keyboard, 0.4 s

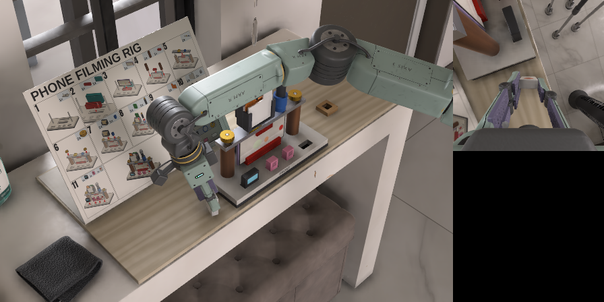R -38 983 926, 27 96 11, 39 0 -92, 31. Base. Camera 1039, 0 68 74, 100 0 0

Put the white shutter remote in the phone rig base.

> d3 r15 s1 q1 x6
